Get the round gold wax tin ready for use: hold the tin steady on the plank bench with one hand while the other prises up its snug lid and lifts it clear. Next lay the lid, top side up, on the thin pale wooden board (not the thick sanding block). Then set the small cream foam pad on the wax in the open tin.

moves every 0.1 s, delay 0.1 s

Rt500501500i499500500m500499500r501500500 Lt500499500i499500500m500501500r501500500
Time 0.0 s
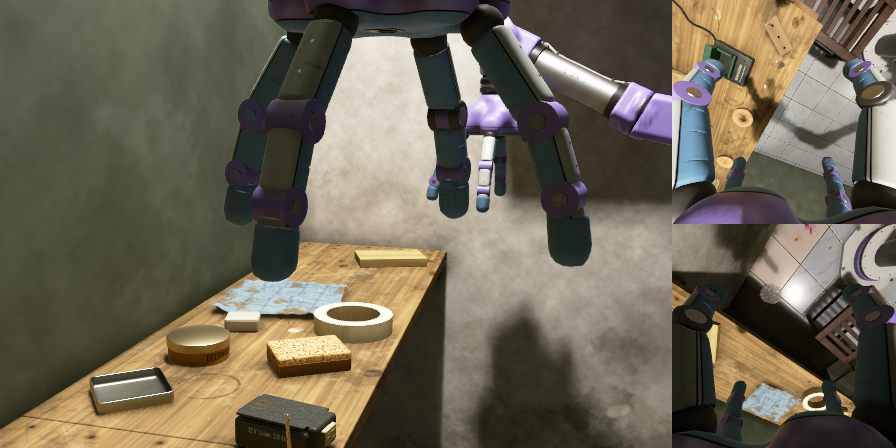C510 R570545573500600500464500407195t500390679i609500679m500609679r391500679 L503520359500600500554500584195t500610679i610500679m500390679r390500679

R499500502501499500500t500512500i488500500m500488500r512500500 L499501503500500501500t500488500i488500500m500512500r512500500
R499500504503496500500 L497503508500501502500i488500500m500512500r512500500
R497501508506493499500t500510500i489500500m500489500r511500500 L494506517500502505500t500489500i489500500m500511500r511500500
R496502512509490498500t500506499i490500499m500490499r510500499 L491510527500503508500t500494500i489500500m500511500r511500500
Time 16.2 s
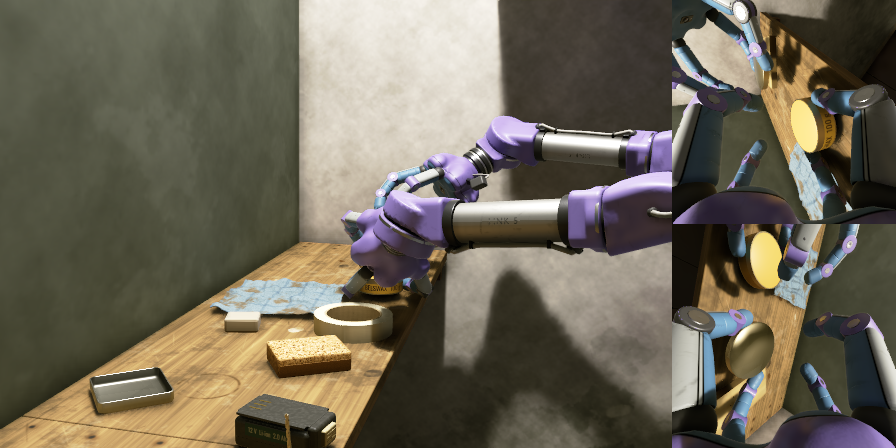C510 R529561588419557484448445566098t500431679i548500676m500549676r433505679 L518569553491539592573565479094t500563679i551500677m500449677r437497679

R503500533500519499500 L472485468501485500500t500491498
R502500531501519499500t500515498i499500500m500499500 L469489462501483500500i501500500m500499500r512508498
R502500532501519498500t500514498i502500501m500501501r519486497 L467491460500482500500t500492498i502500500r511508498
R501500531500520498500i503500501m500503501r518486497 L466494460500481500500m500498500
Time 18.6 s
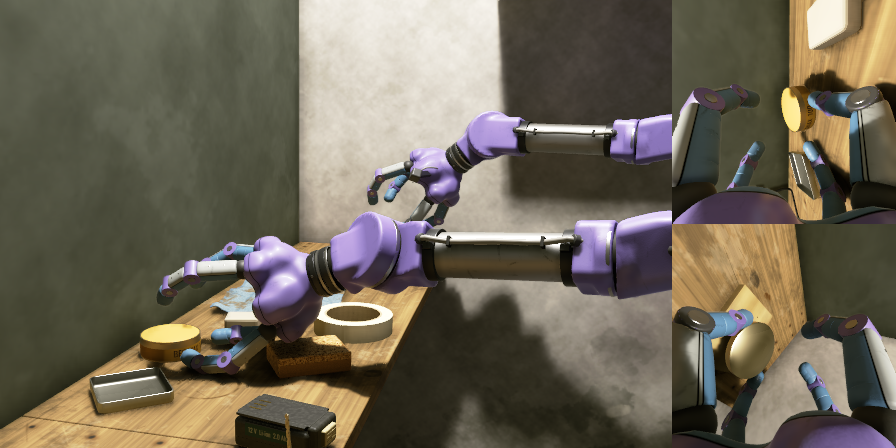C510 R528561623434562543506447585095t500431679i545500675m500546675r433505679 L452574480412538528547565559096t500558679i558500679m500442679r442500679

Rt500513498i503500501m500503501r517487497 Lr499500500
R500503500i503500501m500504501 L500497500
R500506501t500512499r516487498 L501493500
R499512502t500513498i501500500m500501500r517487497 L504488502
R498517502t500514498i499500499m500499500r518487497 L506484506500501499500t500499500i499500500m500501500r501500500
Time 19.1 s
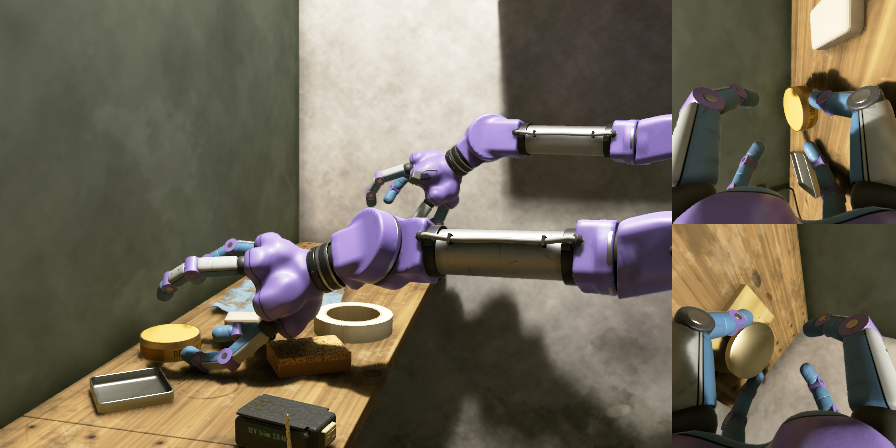C510 R528562623434562543506447585099t500431679i549500677m500550676r433505679 L452572480412538527547566559098t500559679i559500679m500442679r441500679

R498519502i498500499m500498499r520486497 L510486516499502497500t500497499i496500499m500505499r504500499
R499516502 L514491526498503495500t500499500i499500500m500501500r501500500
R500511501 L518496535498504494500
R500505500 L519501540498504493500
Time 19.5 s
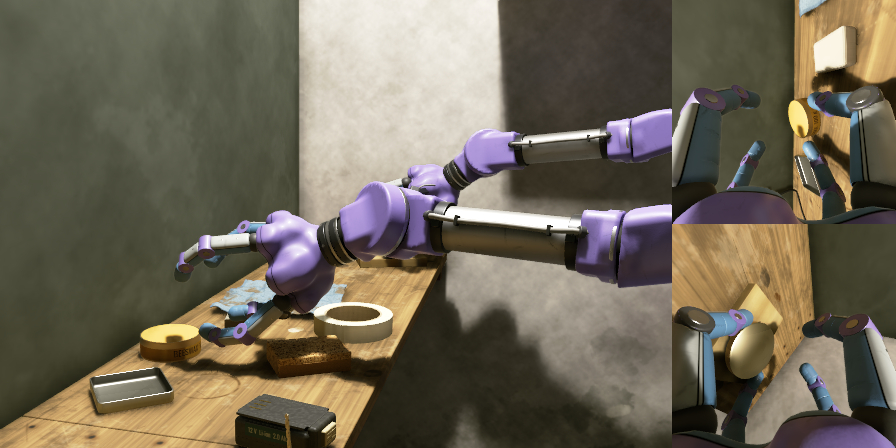C510 R528570624434562543506447585097t500431679i547500676m500548676r433505679 L457567488415543530552564556094t500557678i557500678m500444679r443500678

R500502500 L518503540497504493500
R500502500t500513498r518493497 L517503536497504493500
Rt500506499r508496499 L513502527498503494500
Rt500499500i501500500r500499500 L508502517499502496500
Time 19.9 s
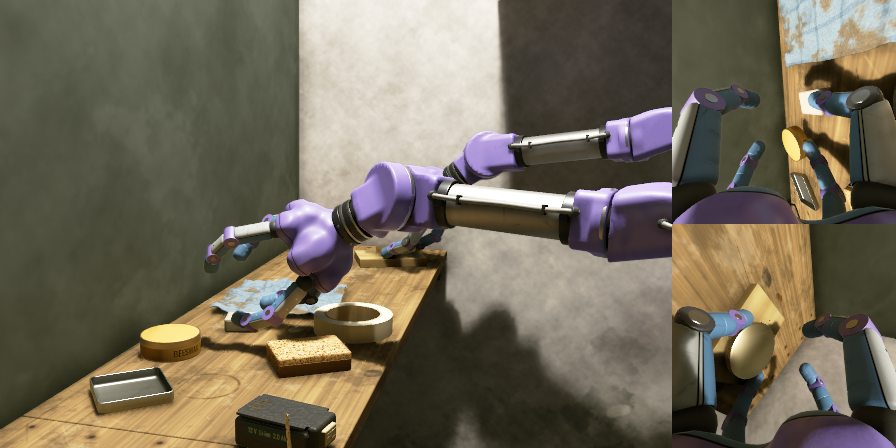C510 R527570624434562543506447585096t500432678i547500676m500548675r433507679 L465568504421552532561561551095t500558679i557500679m500443679r443500679

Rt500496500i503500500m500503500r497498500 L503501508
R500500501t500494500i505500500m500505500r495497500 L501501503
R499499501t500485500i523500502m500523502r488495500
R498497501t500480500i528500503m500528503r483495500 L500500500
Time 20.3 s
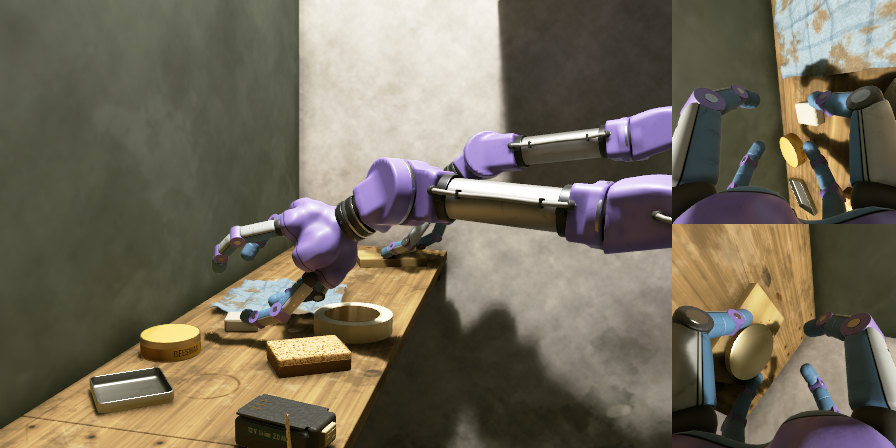C510 R527570624434562543506447585101t500430678i551500676m500551676r429506678 L467569507423554533563560550095t500558679i557500679m500443679r443500679

R498497501t500479500i525500502m500524503r482494500
R499499500t500483499m500514501r484494499
R500500500t500499500i506500500r486493499
Rt500510501r487493499
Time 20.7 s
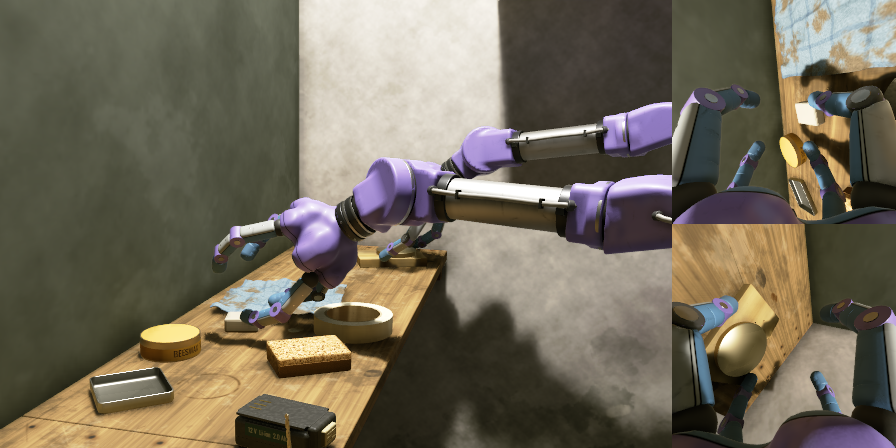C510 R526568625434561544506447584151t500407678i578500679m500578679r418502679 L467569507423554533563560550095t500558679i557500679m500443679r443500679

R501500500t500512501
R502497499t500508500m500501500r489494499
R504490498
R507481496
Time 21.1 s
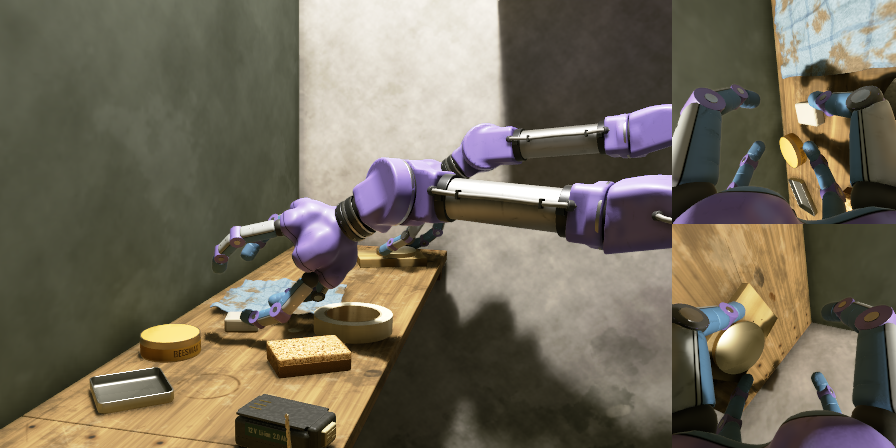C510 R527566624435562544506447584140t500419679i579500679m500579679r412498679 L467569507423554533563560550095t500558679i557500679m500443679r443500679

R510472494r501500500
R514468490r511504501
R518468488r513504501
R519470488
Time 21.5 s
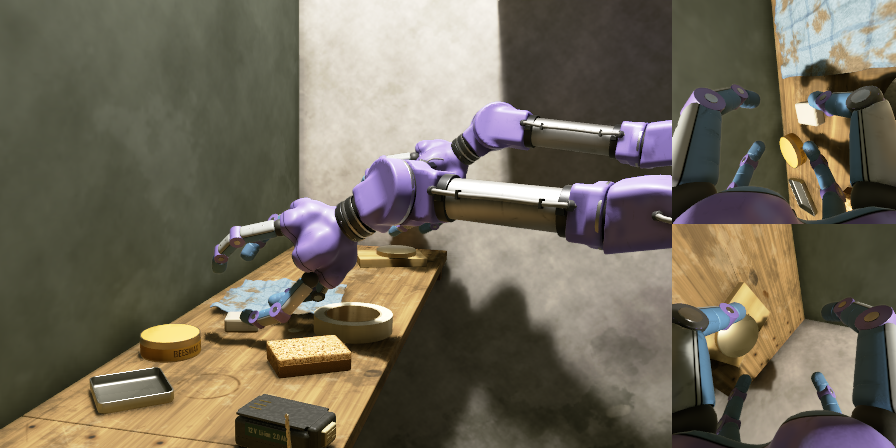C510 R533553620434562543506447585140t500420679i579500679m500579679r415498679 L467569507423554533563560550095t500558679i557500679m500443679r443500679

R516476490
R511483493r502501500
R506491496
hold
